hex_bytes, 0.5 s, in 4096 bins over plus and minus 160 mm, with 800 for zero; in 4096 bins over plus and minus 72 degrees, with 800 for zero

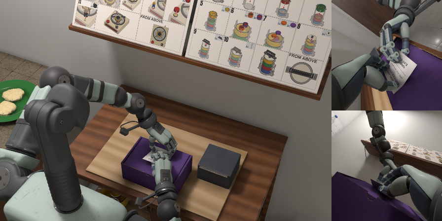R -46 1167 982, -30 44 85, 16 -85 50, 8, tips 12 29 105, 18 50 105, 3 48 105, -10 45 102. L -22 1179 1029, 1 100 1, -89 1 46, 44, tips 13 -11 105, 17 -67 106, 3 -68 105, -10 -68 102. Base. Camera 1286, 0 69 72, 100 1 0

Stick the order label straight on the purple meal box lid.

7FF801805800800800C197F87D67FA8008008008008008008008367FF8008008008008008006DD7F37FE8018098007FC800800800800800800800800800
